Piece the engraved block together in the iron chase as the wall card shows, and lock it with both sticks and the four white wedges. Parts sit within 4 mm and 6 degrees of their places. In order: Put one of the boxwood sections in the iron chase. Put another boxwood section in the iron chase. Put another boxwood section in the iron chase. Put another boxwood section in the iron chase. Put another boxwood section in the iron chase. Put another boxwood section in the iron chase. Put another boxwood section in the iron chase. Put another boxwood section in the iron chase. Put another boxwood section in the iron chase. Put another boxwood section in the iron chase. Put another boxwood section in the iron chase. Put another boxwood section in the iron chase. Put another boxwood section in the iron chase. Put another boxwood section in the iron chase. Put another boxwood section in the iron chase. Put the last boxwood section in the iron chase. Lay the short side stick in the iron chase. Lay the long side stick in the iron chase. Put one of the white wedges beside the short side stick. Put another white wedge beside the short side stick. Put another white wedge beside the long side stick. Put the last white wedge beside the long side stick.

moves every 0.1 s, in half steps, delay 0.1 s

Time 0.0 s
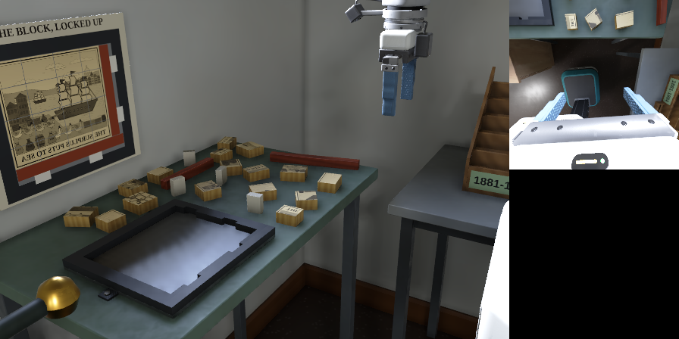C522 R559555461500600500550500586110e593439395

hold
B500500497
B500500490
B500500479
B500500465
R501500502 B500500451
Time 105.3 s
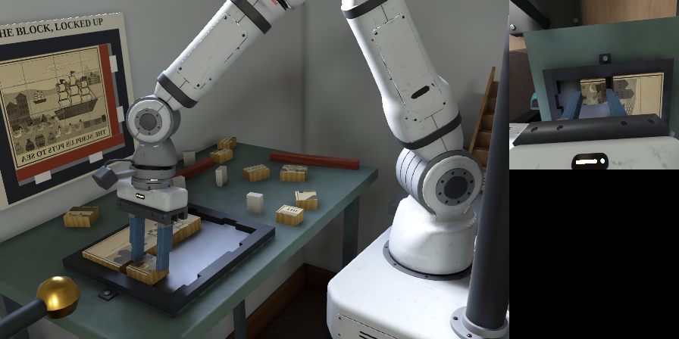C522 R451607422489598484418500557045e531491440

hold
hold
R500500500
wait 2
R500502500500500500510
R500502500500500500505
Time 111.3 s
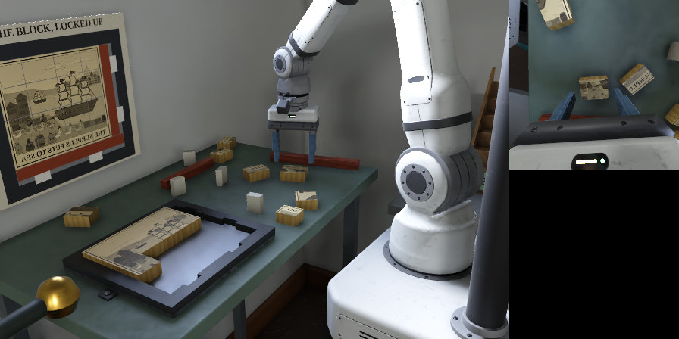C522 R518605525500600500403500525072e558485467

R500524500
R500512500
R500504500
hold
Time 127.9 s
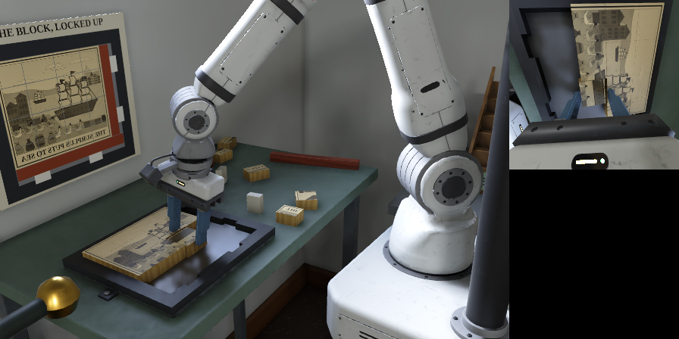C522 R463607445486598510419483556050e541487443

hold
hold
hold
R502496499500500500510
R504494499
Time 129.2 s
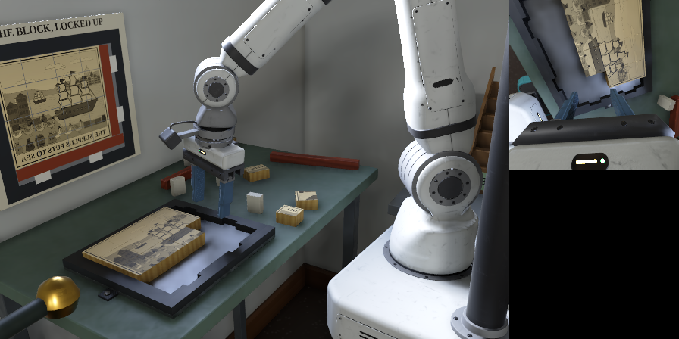C522 R476597456489599508435487574060e557482446

R609502581490556495500
R609502581492556495500
R606506578493554492500
R600510574495550491500
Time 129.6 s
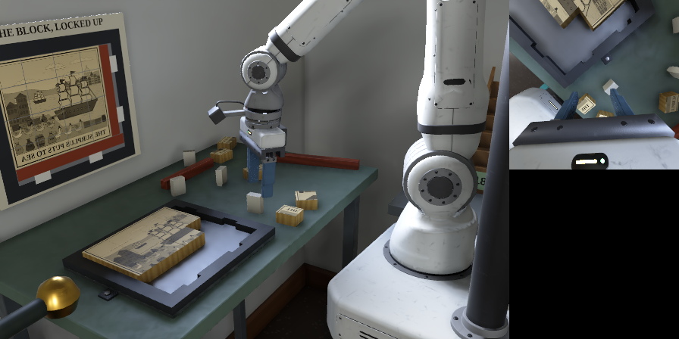C522 R499596473494600503469495595060e573481446

R580512560497542493500
R558512542498530494500
R533510526499516496500
R516508513501508497500
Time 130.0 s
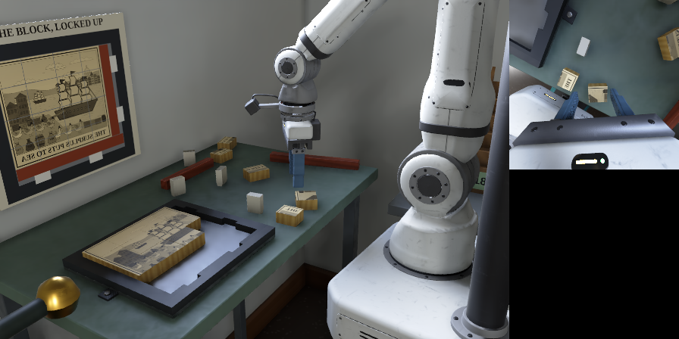C522 R517598485499600500500500600060e577481443

R504504505501502497500
R500504500
hold
hold
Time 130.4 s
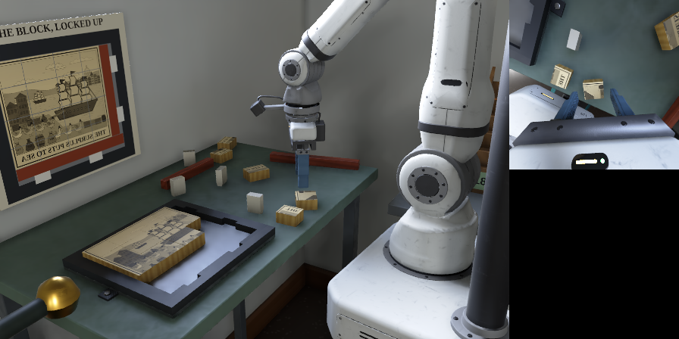C522 R519600487500600500503500600060e576481444

hold
R500512500
R499526498
R497534499
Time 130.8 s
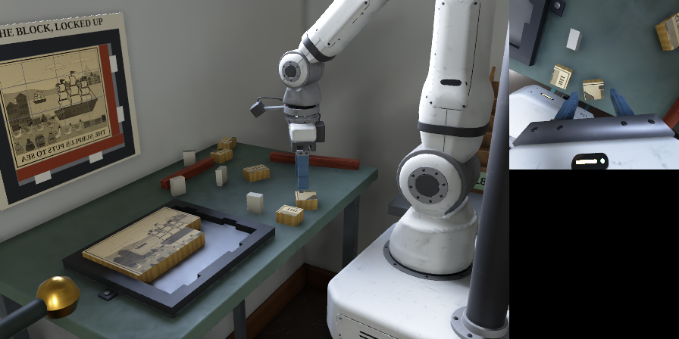C522 R519601487500600500503500600060e575481444

R497536499
R499532498
R500522500
R502512499
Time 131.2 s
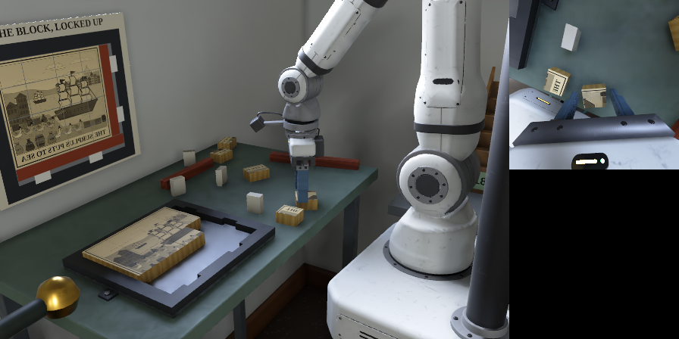C522 R518608487500600500503500600060e569481449

hold
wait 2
R500500500500500500476
hold
hold
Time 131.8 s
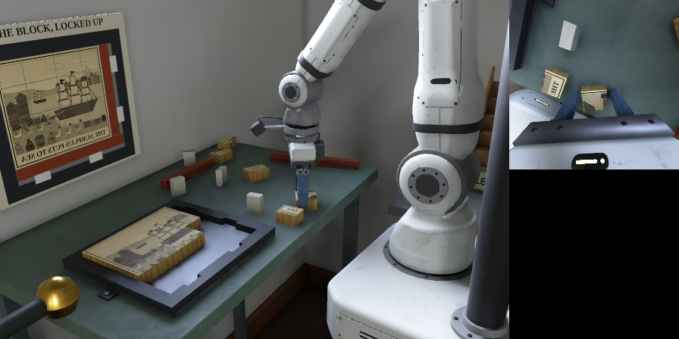C522 R519610487500600500503500600060e568481450

hold
hold
hold
R500490500
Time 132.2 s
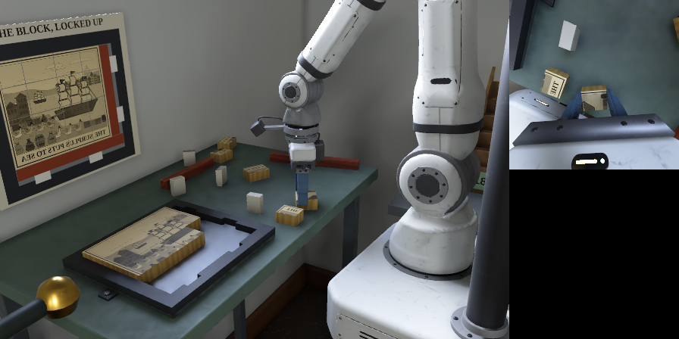C522 R519610487500600500503500600045e568481450

R500474500
R497454499500502500500
R495436498500506500500
R486434492500518500500
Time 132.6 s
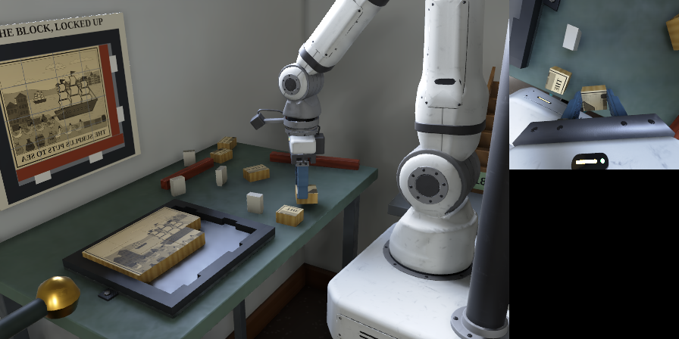C522 R518605486500600500503500600045e572481446

R477446483500536500500
R462468473500554500500
R451486467500568500500
R446496463500576500500
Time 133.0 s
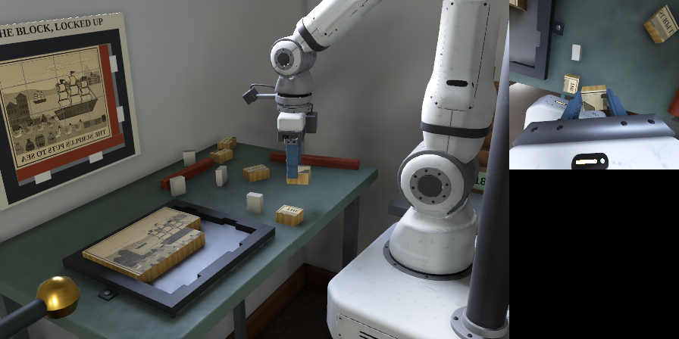C522 R513593483500600501528499596045e579481443

R445500461498578501500
R442500460499580503500
R442502460501582502500
R442500460500582500500
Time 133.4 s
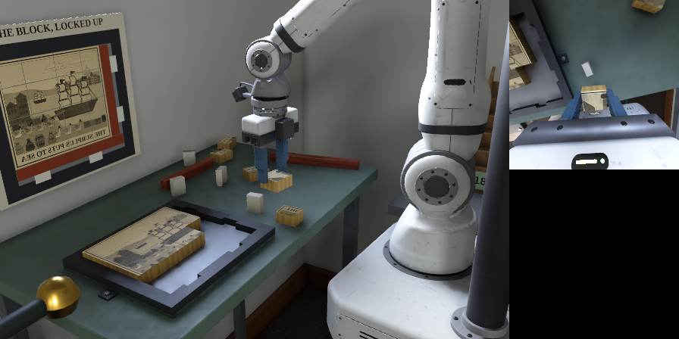C522 R501593475500600500576500565045e573481446

R445500461498580501500
R445500461499580503500
R444502459501582502500
R445508461500580500500
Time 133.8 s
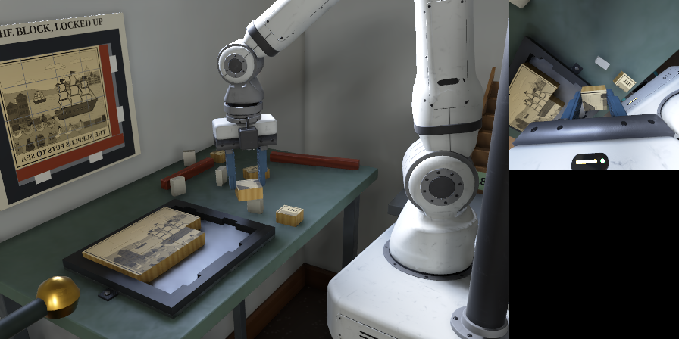C522 R489593466500600500599500511045e564481448

R446516463498578501500
R454522468499568503500
R465526475501552502500
R477522483500532500500
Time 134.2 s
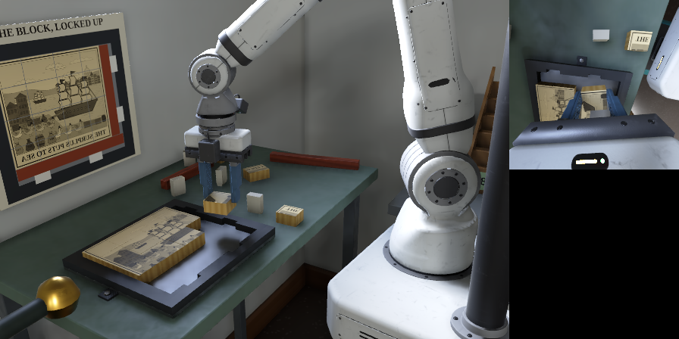C522 R478596458500600500590500457045e553483448

R488518492500516500500
R497512497
hold
R501502502
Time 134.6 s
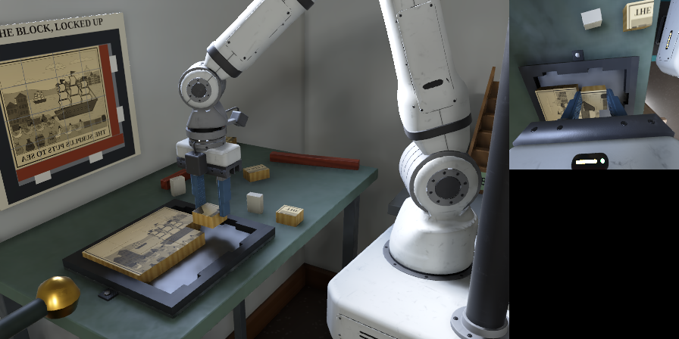C522 R474600455500600500582500443045e548484448

hold
hold
hold
R499512498498500501500
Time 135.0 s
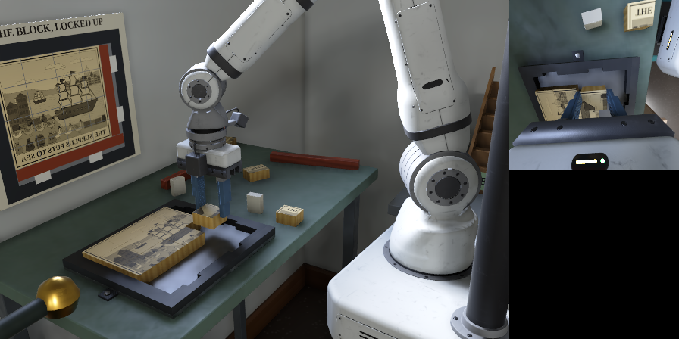C522 R474601456500600500582500443045e548484448

R497524497
R497530499
R497526499
R499520496
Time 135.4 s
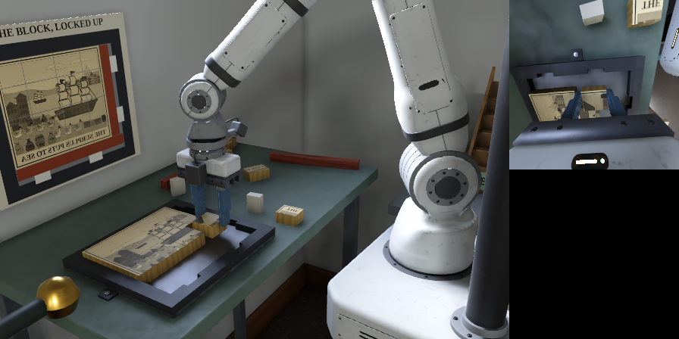C522 R474606455500600500582500443045e545485448

R499514496
R497508497
R497504497
R499502498
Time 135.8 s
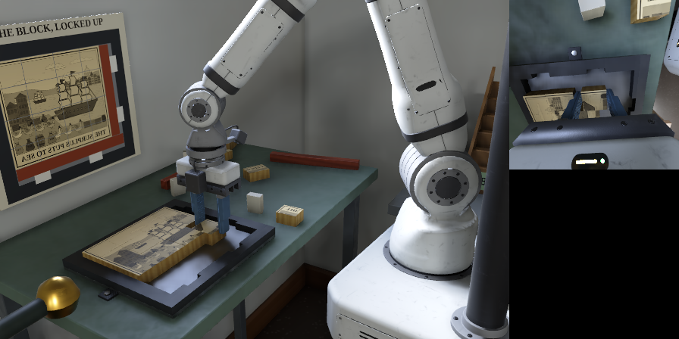C522 R473609455500600500582500443045e542486448

hold
R500502500500500500500
hold
R500502500500500500510
R500502500500500500505
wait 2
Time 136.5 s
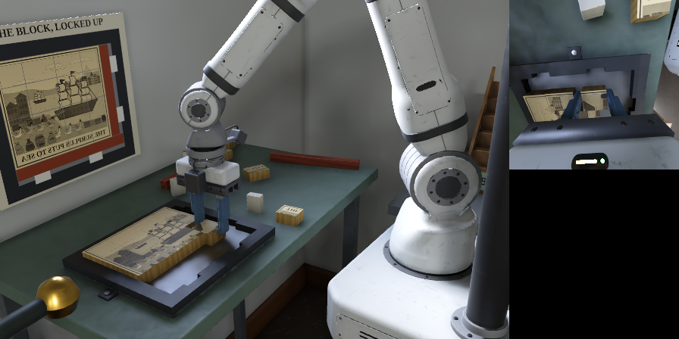C522 R473609455499600500582500443049e542486448

R499498498501500502500
R497496497506500511500
R496492495513500519500
R494490496516500520500
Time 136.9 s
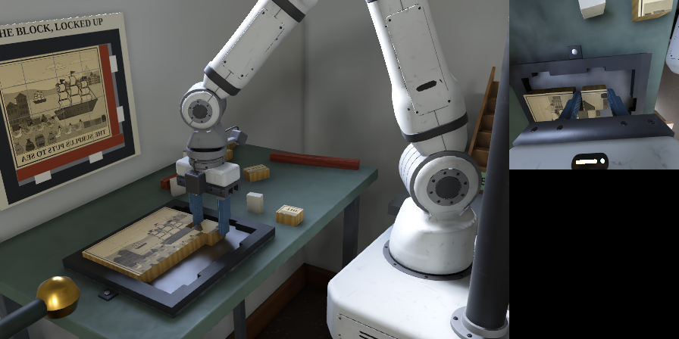C522 R473609454496600501582504443050e543486448

R492494496513500519500
R486498503507500512500
R486498507
R485498510
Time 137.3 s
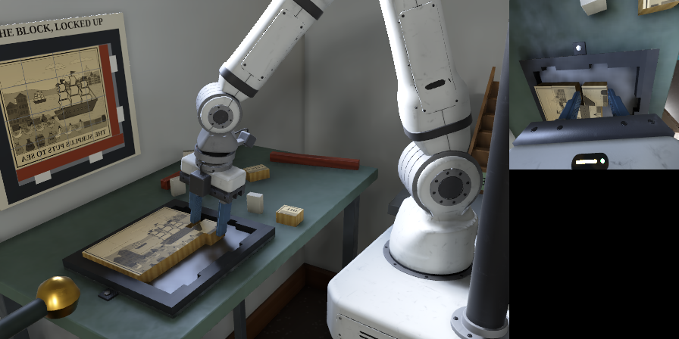C522 R471607454484598510581519444050e548484446

R488500509
R493500505
R497500503
R496500501
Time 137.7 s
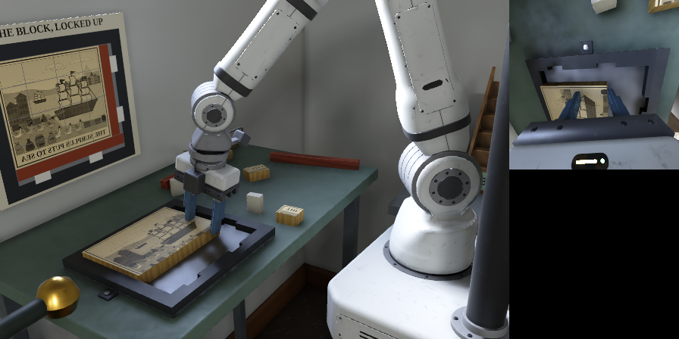C522 R469607455484598510581519444050e546485446

hold
hold
R500496500501500502511
R502492499
R502484499
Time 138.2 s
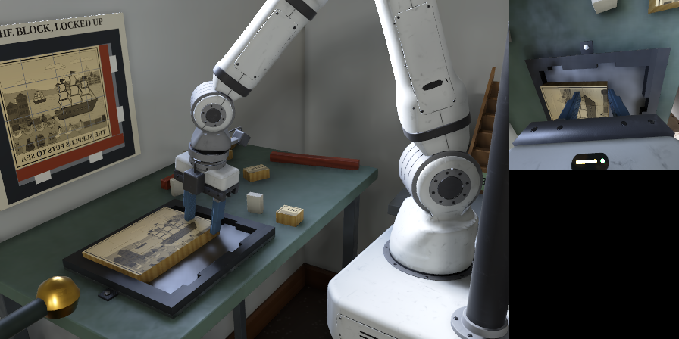C522 R469607455484598510581519444050e546485447

R502474506502498499500
R502462523501490497500
R502452546500482496500
R503456576502470493500
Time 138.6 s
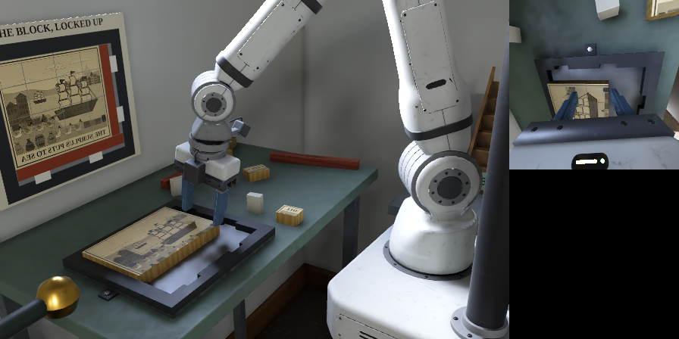C522 R469602457484598511582519447062e550484447

R501468600504460492500
R503484616503452490500
R506494624505450490500
R504500626505448490500
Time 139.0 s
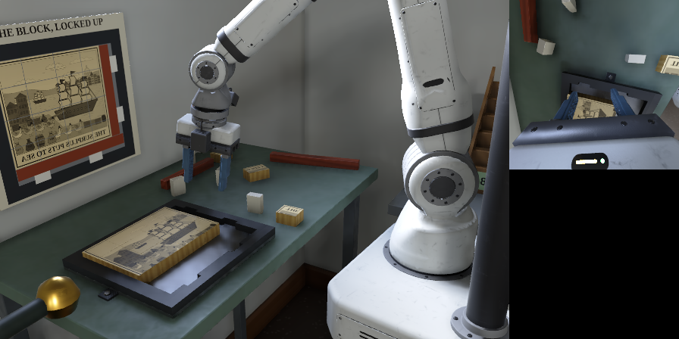C522 R470594477487599508595515472062e552484452

R503500627503448490500
R503500627501448491500
R505500628501448491500
R504500626502448493500
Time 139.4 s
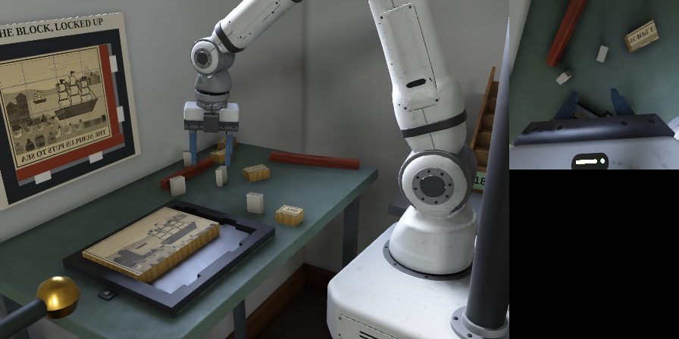C522 R471594505491599505599508509062e545487462

R503502627502448493500
R503502627502448493500
R503504627501448491500
R505510622500450494500
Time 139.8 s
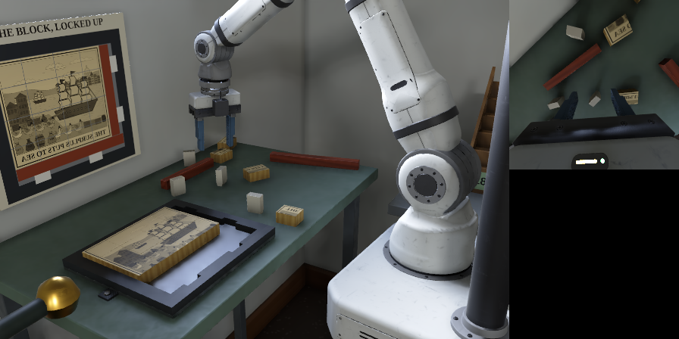C522 R472594532495600502589504546062e538493476

R504516614500452494500
R503518593500462496500
R501518566499472498500
R501514536499484498500
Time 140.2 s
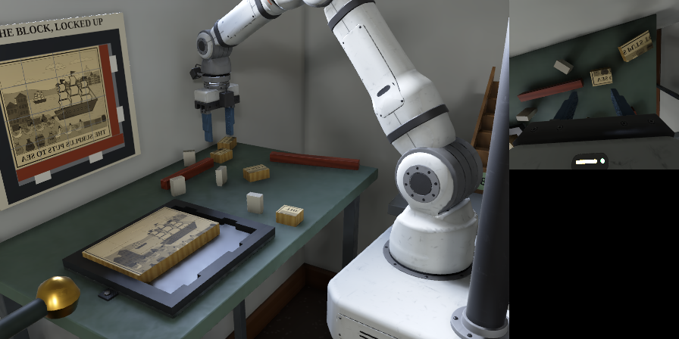C522 R473597556499600500568500573062e531503492

R499510515
R499506503
hold
hold
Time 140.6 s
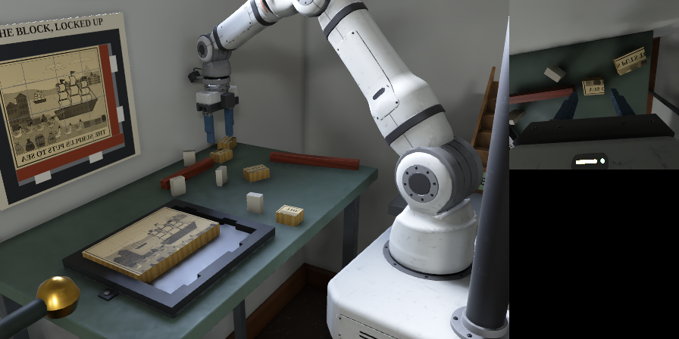C522 R473600561500600500563500578062e530506496

R499500498
hold
R500500500
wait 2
R499512498
R501526497500498500500
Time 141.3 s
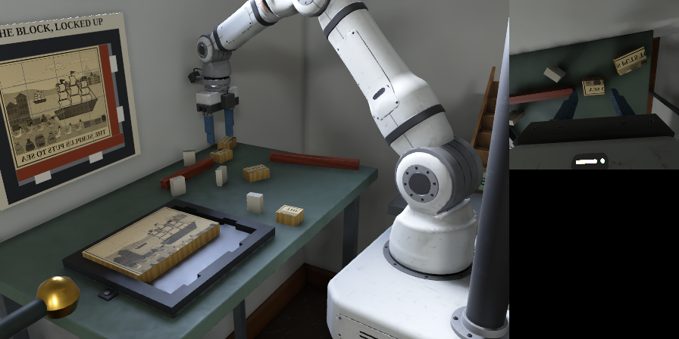C522 R473600561500600500563500578062e530506496

R501536497
R499536498
R499530498
R500522500
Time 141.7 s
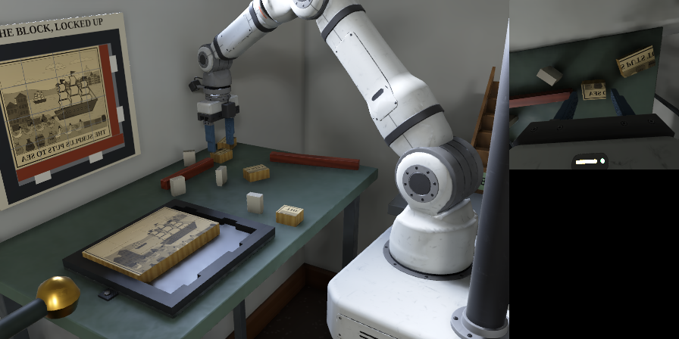C522 R473607561500600500562500578062e528508497

R500512500
hold
hold
hold
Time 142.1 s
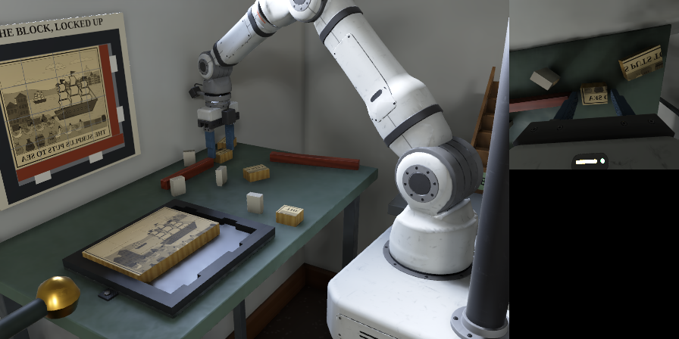C522 R473610561500600500562500578062e528509498

R502500499500500500476
hold
R500498500
hold
hold
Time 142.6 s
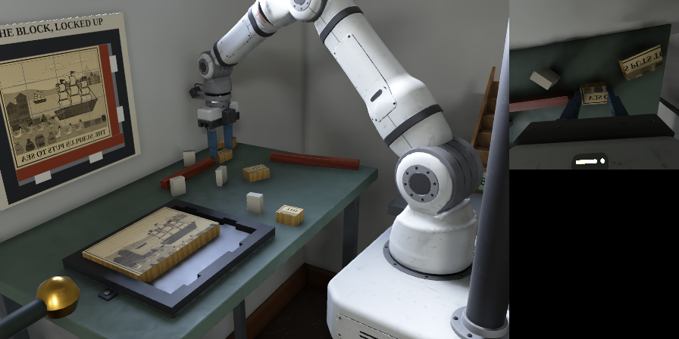C522 R473610561500600500562500578047e528509498

hold
R500488500
R500468500
R500442496
R500418489
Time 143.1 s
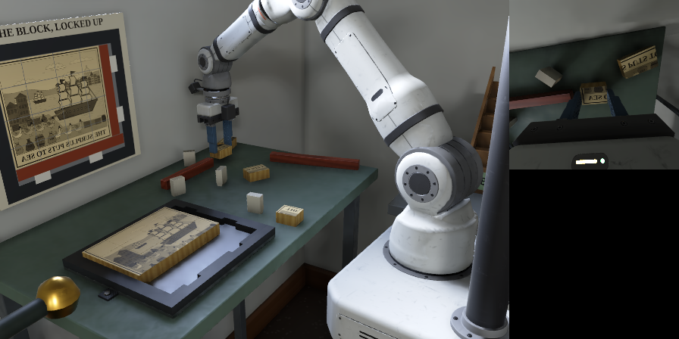C522 R473605561500600500562500578047e528508497

R497416469
R494430443
R491456412
R488480387500498500500
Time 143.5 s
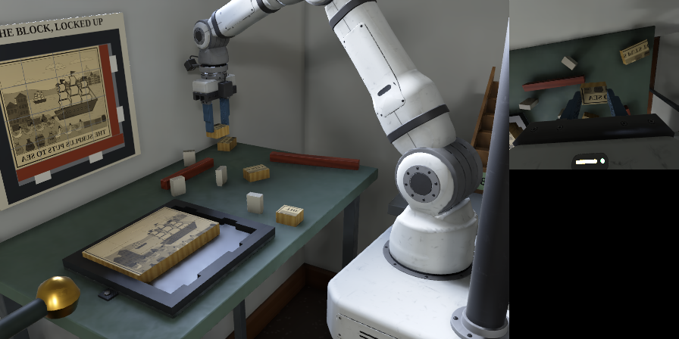C522 R472590552500600500562500578047e532501489

R487496375
R488500370500498500500
R488500370498498501500
R485500369498498501500
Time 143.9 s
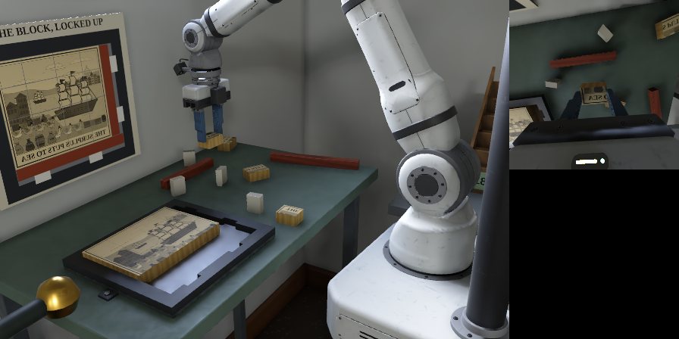C522 R469588525500600501561499579047e537493474

R485500369
R485500369
R485500369498498501500
R485500369
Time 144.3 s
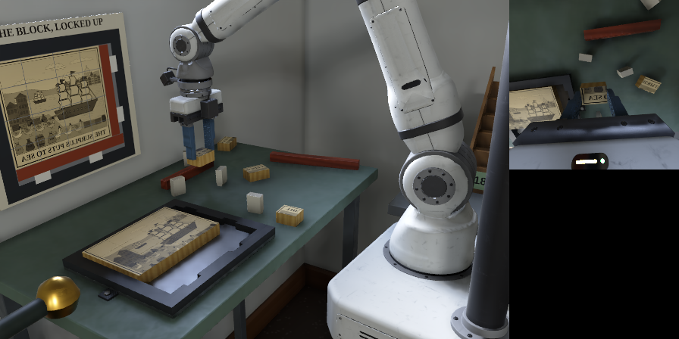C522 R466588496500600501561500580047e541488462

R485500369499498498500
R483498370500498500500
R483500370498498501500
R486500371498498501500
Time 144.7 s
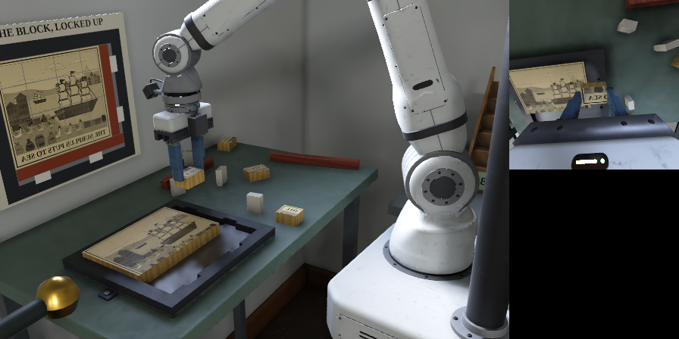C522 R462588468500600501559499581047e543486452

R485502369
R483504370498498501500
R484514371
R484526376498498501500
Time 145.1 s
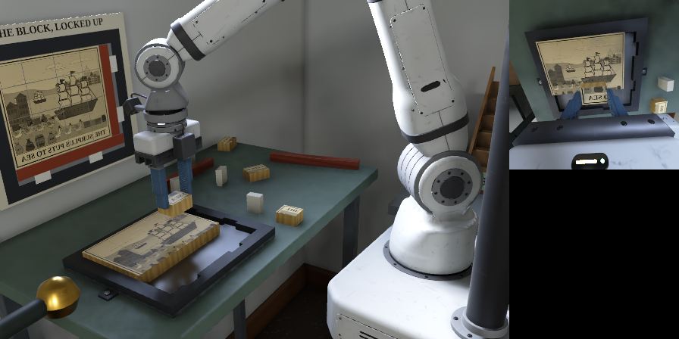C522 R459589440500600501558500581047e542486445

R485538392
R488542417
R493538447
R495530474
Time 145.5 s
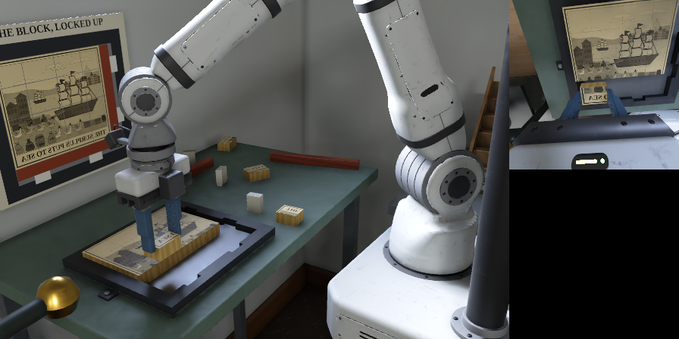C522 R457597419500600500558500582047e536489437

R497520491
R499510498
R500504500500498500500
hold
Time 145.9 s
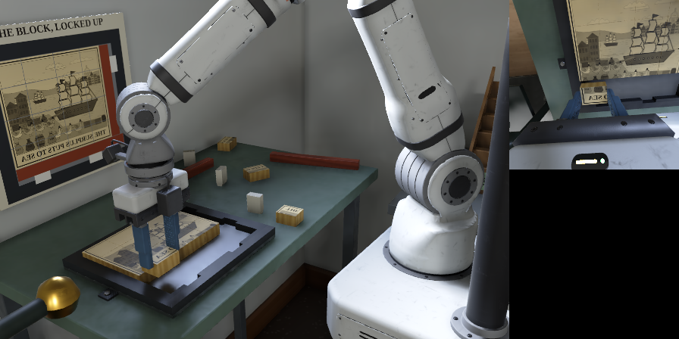C522 R457601417500600500558500582047e533490435

hold
hold
R501510497
R501520497499500498500
R499528498
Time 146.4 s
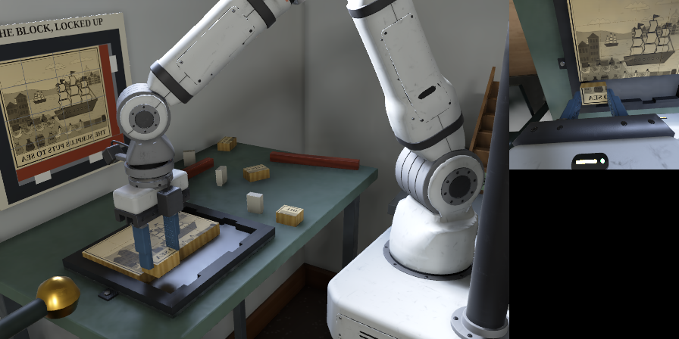C522 R457602417499600500557500582047e532491435

R497528499
R496522500
R495512498
R493508498
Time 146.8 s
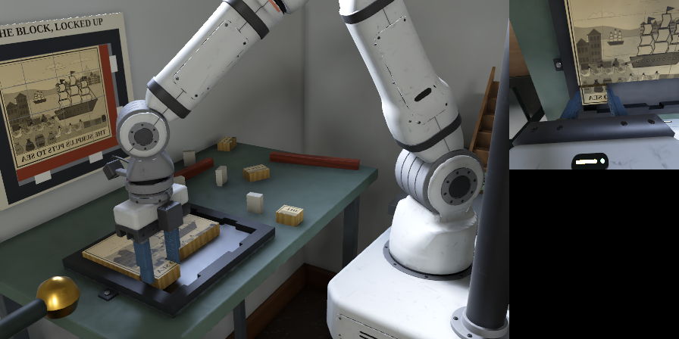C522 R456607417501600500557500582047e529492434

hold
R498502501
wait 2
R498502501500500500510
R498502501500500500509
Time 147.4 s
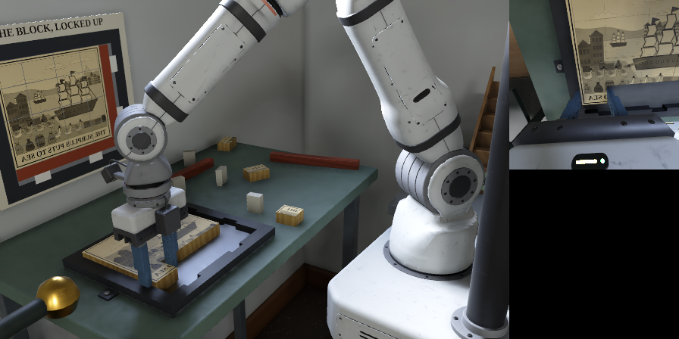C522 R455608416500600500557500582047e528493434

hold
hold
hold
hold
hold
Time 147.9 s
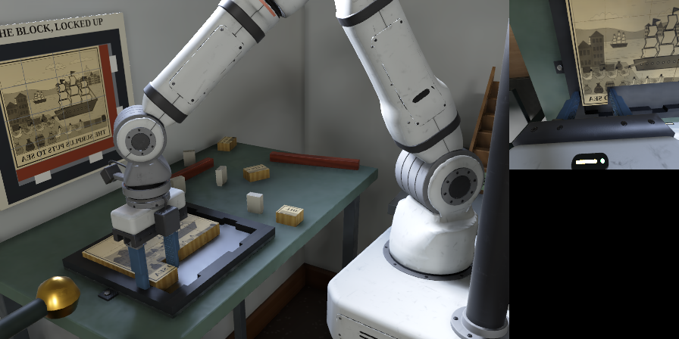C522 R455609417500600500557500582056e527493434

hold
R502482499500500500516
R501462502
R502440510
R503430525500498500500
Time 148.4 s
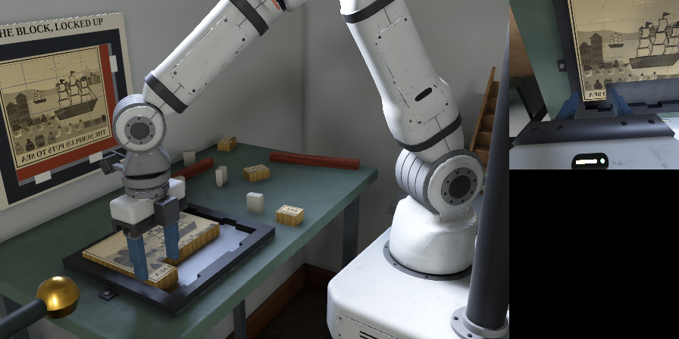C522 R455603417500600500557500582063e529492435

R507436553501496502500
R509452582501496504500
R512474607501496502500
R514492618501496502500
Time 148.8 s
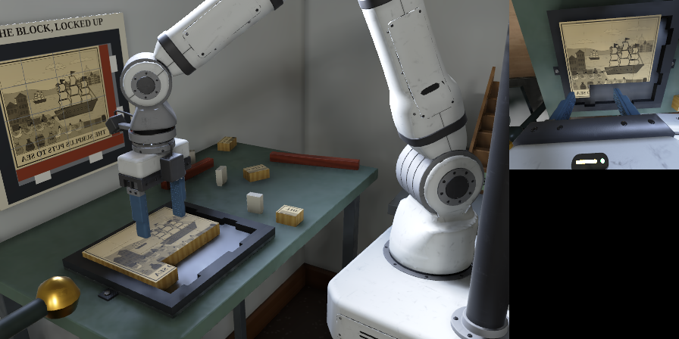C522 R457591430498600500555501584072e538488440

R516500624501494504500
R515500627504494505500
R515500627503494503500
R515500627503494503500
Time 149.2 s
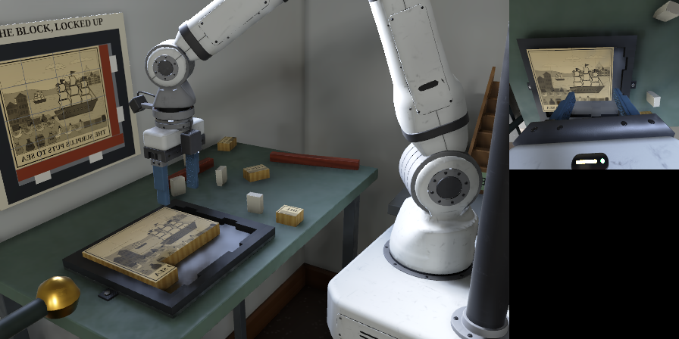C522 R460591457496600501551502586072e543486448

R515502627503494503500
R515500627503494503500
R513500627503494503500
R513500627503494503500
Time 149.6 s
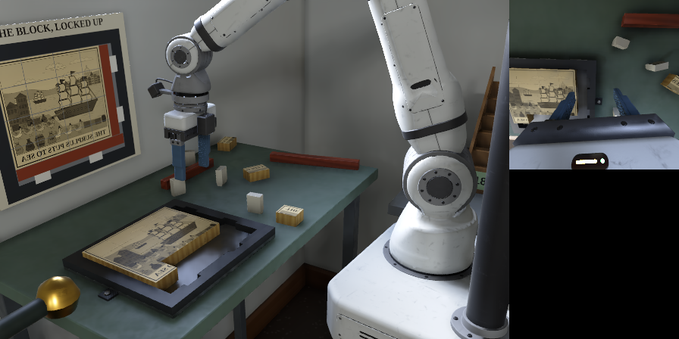C522 R464591484494600501547502588072e544486455

R513502627503494503500
R513502627503494503500
R513500627504494505500
R513500627504494505500
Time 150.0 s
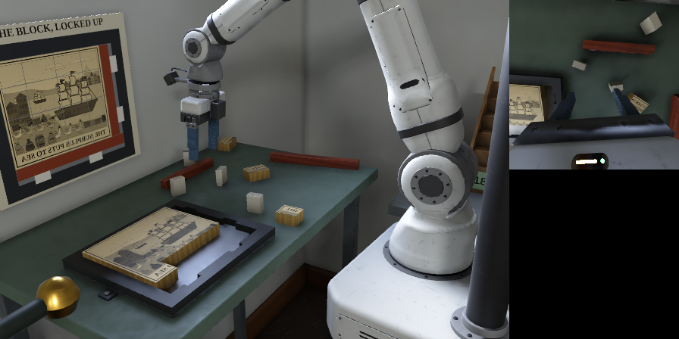C522 R467591512491600502543502590072e542488464

R513500627503494503500
R513500627503494503500
R515500627503496503500
R515500627503496503500
